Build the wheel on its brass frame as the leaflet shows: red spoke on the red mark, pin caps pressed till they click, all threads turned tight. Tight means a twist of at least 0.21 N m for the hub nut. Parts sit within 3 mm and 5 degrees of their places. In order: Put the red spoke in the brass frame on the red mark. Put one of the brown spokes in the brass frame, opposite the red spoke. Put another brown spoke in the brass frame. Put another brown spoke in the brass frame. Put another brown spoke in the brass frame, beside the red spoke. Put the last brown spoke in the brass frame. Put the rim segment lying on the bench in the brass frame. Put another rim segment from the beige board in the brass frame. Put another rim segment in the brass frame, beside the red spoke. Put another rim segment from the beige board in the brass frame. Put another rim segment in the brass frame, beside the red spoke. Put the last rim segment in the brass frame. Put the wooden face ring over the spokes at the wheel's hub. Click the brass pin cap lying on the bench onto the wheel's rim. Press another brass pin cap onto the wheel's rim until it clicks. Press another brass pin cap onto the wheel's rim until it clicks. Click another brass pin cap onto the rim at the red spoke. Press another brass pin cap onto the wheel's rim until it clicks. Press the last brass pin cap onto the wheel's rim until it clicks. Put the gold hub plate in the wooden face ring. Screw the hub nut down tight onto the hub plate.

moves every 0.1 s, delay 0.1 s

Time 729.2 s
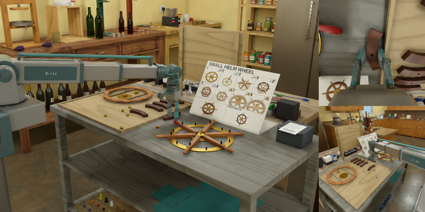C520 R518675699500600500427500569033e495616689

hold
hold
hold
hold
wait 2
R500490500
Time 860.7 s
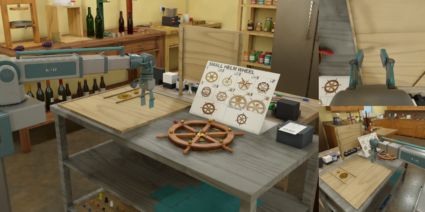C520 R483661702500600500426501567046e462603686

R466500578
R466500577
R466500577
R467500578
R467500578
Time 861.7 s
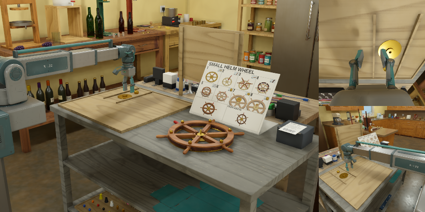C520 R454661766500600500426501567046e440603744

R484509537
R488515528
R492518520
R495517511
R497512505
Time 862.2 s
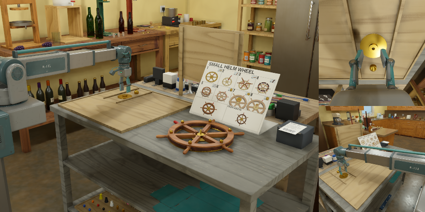C520 R448667780500600500426500567046e434607759

R499507501
hold
hold
hold
R500507499
R500512499
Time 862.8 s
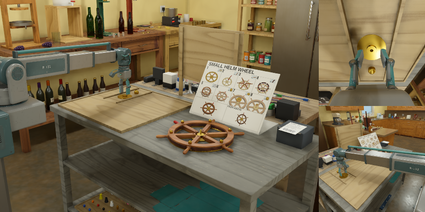C520 R448669780500600500426500567046e434610760

R500513499
hold
R500504500
R500501500
R500501500500500500473
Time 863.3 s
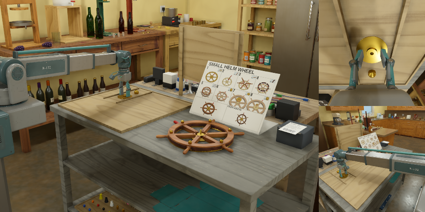C520 R448673780500600500426500567046e434614759

R500500500
hold
hold
hold
hold
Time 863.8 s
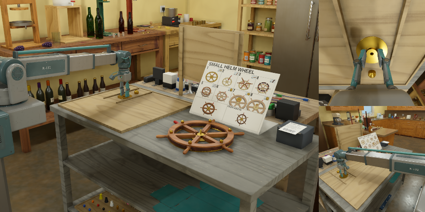C520 R448673780500600500426500567030e434614759

hold
hold
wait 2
R500491500
R501481499
R504470493
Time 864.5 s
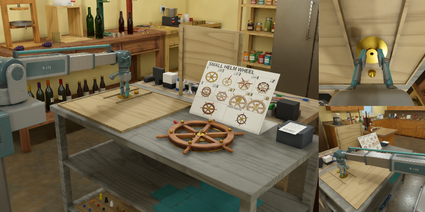C520 R448672780500600500426500567029e434613759

R510465485
R520469469
R530477455
R538487443
R543493436
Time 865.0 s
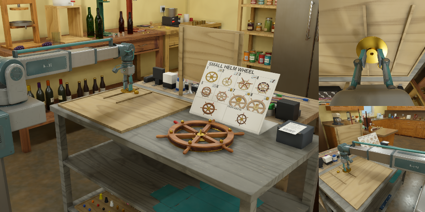C520 R455660769500600500426500567029e439603751

R544497433
R545498432
R545499432
R545499432
R545499432
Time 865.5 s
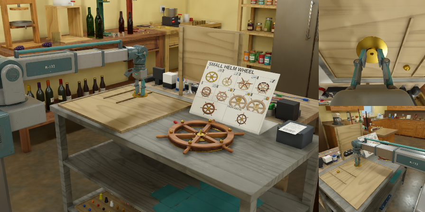C520 R475659741500600501426499567029e455601726

R545498433
R545498433
R545498433
R545499432
R546499432
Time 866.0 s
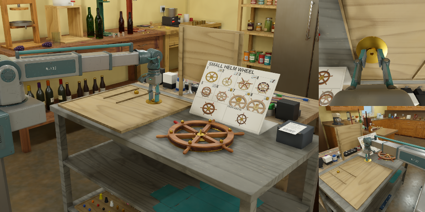C520 R495658712500600501426499567029e472601701

R546499432
R545498432
R545498432
R545498432
R545499433
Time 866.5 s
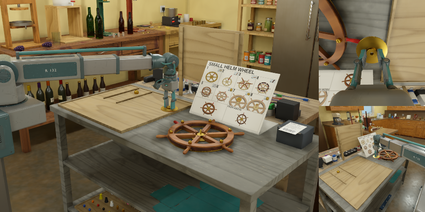C520 R517658680500600501426499567029e493601671

R545499433
R545498433
R544498434
R539499441
R534500449
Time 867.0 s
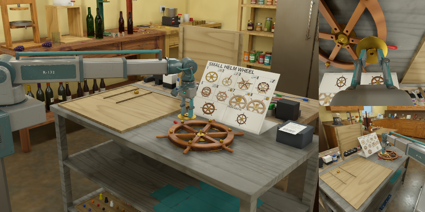C520 R536658652500600501426499567029e511600647

R527502459
R523504466
R518509473
R514512479
R508512487
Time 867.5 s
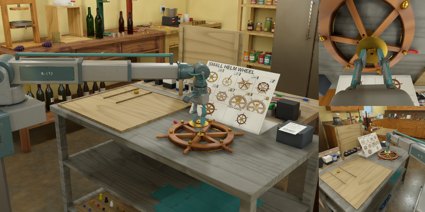C520 R546661637500600500426500567029e521603634

R503509494
R501505498
R500502500
R500501500
hold
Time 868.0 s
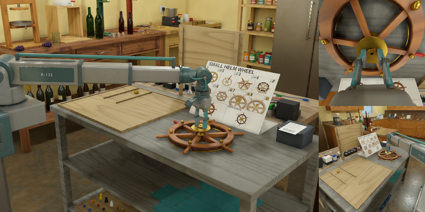C520 R547664636500600500426500567029e522606633

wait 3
R500501501
R500503501
R500505501
R500506500
R500506500
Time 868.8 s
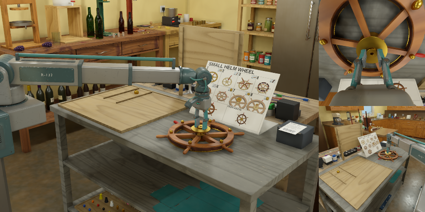C520 R547665636500600500426500567029e522607633

R500506500
R500506500
R500507500
R500507500
R500506500
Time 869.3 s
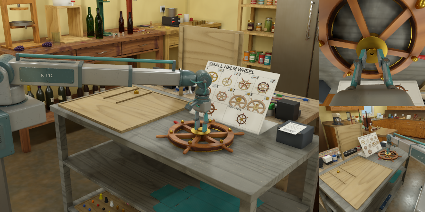C520 R547668636500600500426500567029e522609633

R500504500
R500502500
R500501500
hold
hold
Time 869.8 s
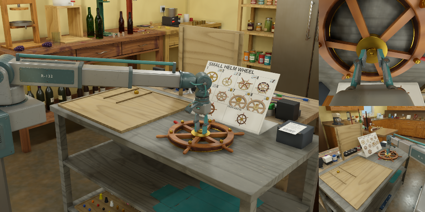C520 R547670636500600500426500567029e522611633

R500500500500500500513
hold
hold
hold
R499499500
R499492501
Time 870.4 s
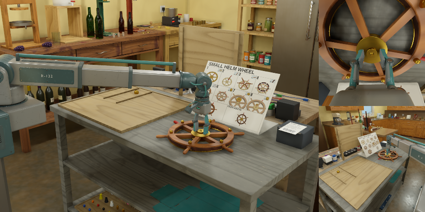C520 R547670636500600500426500567043e522611633

R498483503
R492478515
R485478530500499500503
R476484548500498500500
R470489561
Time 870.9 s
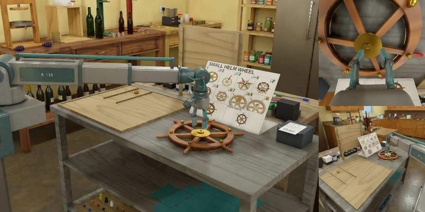C520 R545664640500600500426500567043e520606637

R466494569500497500500
R464498572500497500500
R464500573500497500500
R463500573500497500500
R463500573500497501500
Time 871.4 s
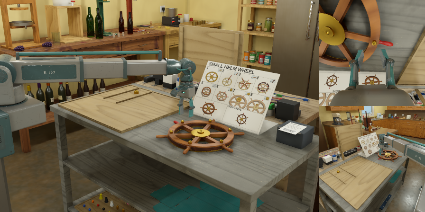C520 R530661668500600500423501564046e506603662

R463499573500497501500
R464500573
R464500573501497500500
R464500573501497500500
R464500573501497500500
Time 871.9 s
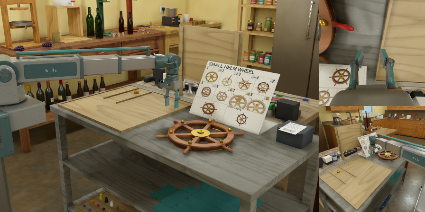C520 R513661703500600499420501561046e489603695

R463499573500497500500
R463499573500497500500
R463499573501497500500
R464500573501497501500
R464500573501497501500
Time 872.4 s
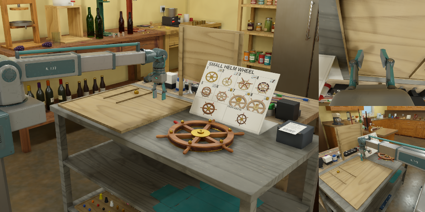C520 R497661734501600499418501557046e475603722

R464500573500497500500
R463500573500497500500
R463500573
R464500572501497500500
R465500571501497500500
